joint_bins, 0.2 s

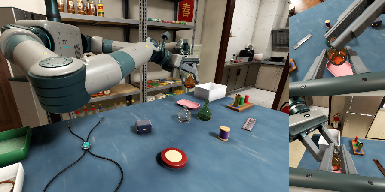R joints 74 41 -72 112 38 -45 -133, 749 -56 186, 74 56 -37, 60 -80 -2, 19. L joints 82 23 -78 73 114 -54 136, 752 -54 132, 10 -79 -60, -99 -12 0, 53. Torso joints 593. Camera 615 -776 299, -11 94 -33, 99 12 0

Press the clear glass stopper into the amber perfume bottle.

128 128 128 128 128 128 128 19 128 128 128 128 128 128 128 79 128
